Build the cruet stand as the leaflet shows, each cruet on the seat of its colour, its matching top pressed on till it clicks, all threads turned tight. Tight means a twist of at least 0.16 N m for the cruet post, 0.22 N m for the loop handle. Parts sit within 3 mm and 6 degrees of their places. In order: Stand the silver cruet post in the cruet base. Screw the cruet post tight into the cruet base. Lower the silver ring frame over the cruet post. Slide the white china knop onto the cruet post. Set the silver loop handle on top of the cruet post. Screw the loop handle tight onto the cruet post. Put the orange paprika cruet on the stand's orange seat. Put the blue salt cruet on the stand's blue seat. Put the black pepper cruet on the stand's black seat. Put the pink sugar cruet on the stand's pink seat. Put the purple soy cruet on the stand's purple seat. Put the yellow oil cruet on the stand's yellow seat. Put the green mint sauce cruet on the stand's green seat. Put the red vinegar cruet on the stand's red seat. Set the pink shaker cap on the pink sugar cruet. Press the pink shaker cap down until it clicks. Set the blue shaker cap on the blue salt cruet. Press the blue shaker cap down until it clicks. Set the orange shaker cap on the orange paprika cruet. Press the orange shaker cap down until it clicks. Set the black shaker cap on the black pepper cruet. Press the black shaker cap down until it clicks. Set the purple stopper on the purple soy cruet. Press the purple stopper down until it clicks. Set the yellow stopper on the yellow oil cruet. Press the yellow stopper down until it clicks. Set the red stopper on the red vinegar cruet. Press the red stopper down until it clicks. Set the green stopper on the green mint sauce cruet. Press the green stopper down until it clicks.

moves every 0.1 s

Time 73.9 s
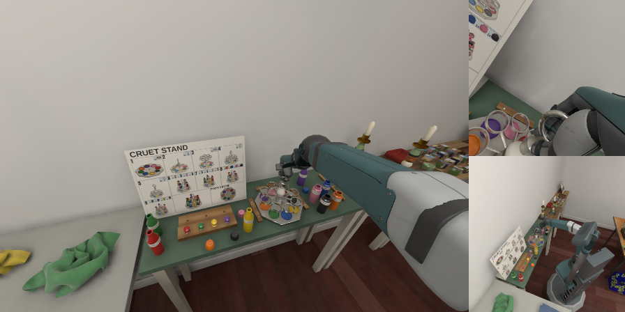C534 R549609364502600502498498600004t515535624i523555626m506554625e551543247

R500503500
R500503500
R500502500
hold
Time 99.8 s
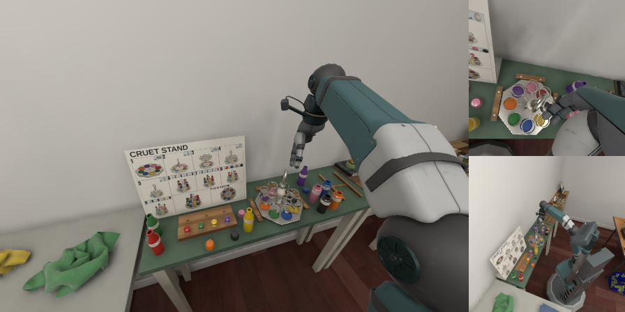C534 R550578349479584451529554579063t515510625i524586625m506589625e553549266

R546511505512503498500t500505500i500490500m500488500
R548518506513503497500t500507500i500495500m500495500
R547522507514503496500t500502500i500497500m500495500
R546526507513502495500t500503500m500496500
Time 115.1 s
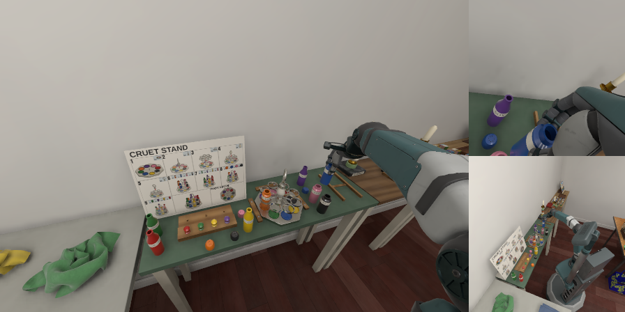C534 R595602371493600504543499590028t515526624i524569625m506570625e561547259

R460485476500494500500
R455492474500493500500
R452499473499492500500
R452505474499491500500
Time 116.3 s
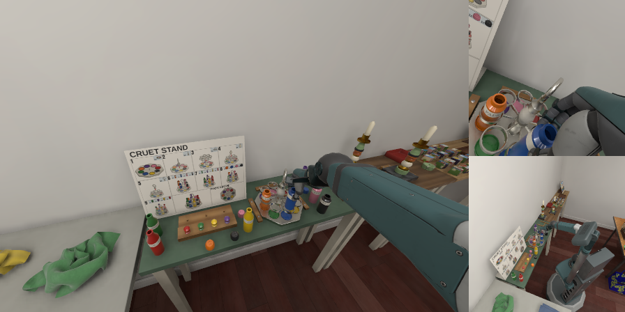C534 R553612348492600501517500599028t515526624i524569625m506570625e551542231

hold
hold
R500503500501498499500
R500507499502497498500
R500510499
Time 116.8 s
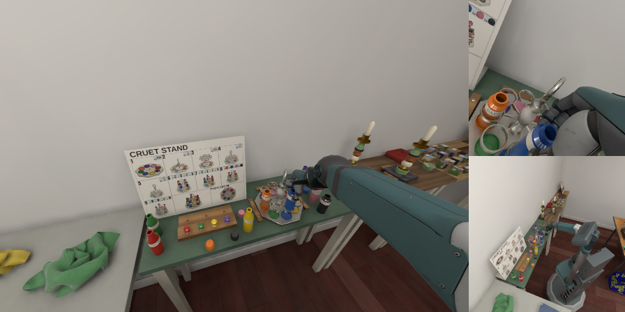C534 R553613347493600502515499599028t515526624i524569625m506570625e551542231

R500511500
R500516500
R499519500
R499519499
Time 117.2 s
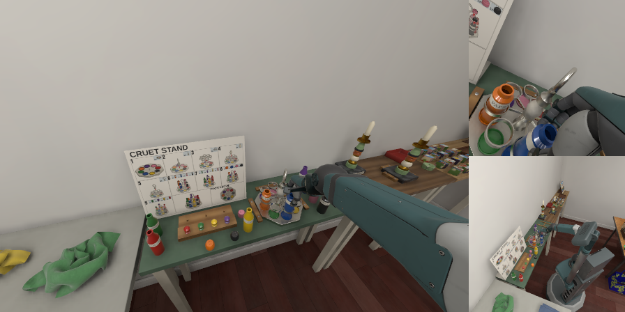C534 R553620348493600503515498599028t515526624i524569625m506570625e551542233

R500516500
R500513500
R500509500
hold
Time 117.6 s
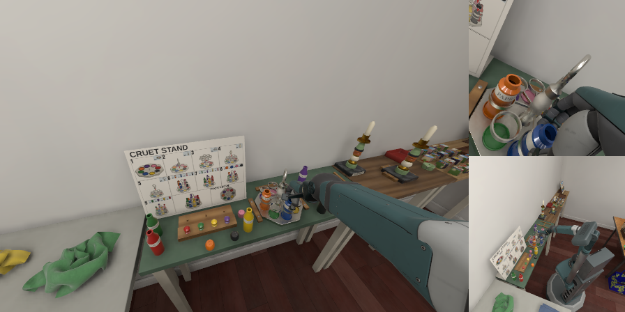C534 R553626347493600503515498599028t515526624i524569625m506570625e551542235

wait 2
Rt501508498i499496499m500496499
Rt499500500i500499500m500499500
Rt500498500i500502500m500502500
R500501500t500496500i500504500m500504500
Rt500494500i500507500m500507500
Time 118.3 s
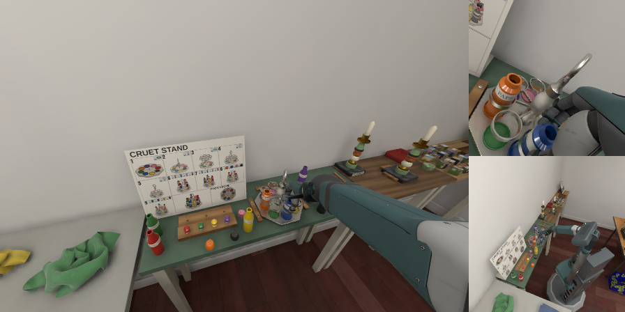C534 R553626347493600503515498599034t515523624i524572625m506572625e551542235

Rt500494500m500506500
Rt500496500i500503500m500502500
hold
R500495500
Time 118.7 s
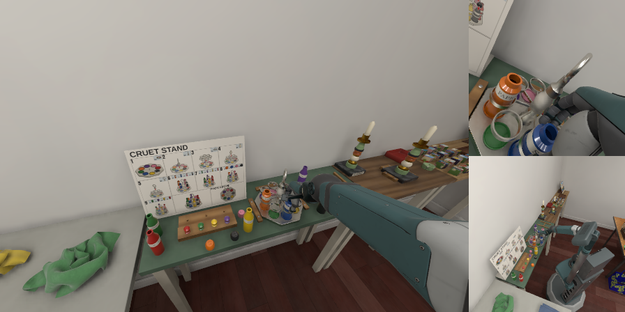C534 R553626347493600503515498599043t515518624i524576625m506576625e551542235

R500488500i499500500
R500481500
R500478500
R503477500500501500500
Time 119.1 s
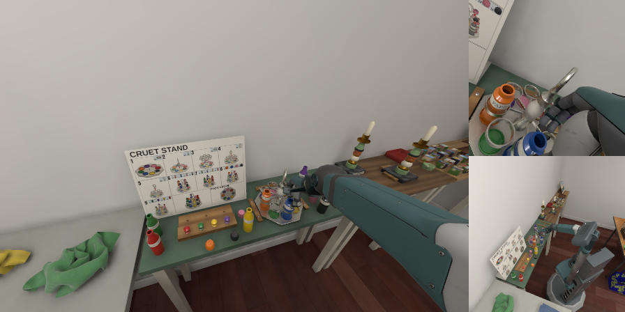C534 R553618347493600503515498599043t515518624i524576625m506576625e551542232

R507478501500502500500
R516481502500505501500
R527484505500509502500
R538488507500513503500
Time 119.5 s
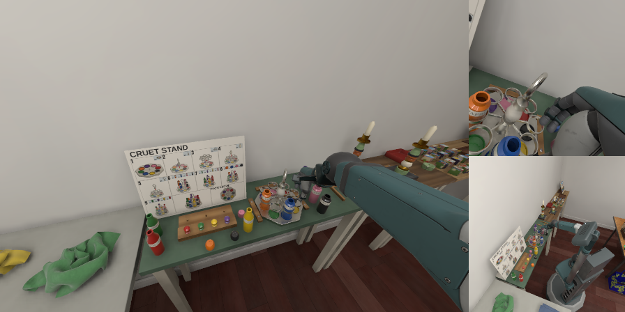C534 R559611349492600504522498597043t515518624i523576625m506576625e551542231

R546493509500515503500
R550498510501515503500
R551504510501515503500
R548510509501514503500
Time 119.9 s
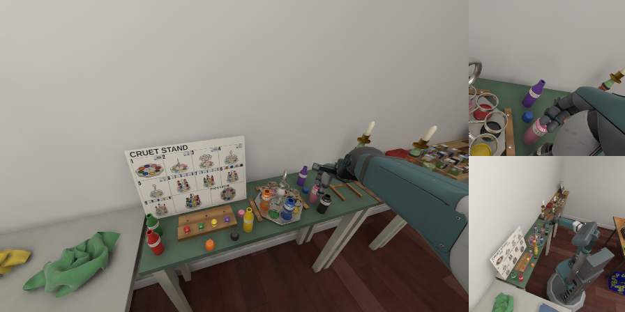C534 R581610353487599507546500589043t515518624i523576625m506576625e553542238

R543516507501512502500
R533518505501509502500
R521519503501506501500
R511514501
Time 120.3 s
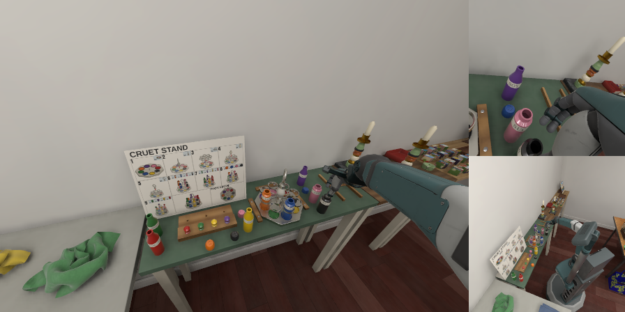C534 R592617356486598509556500583043t515518624i523576625m506576625e556543245

R505506500
R502501499
hold
hold
R500506500
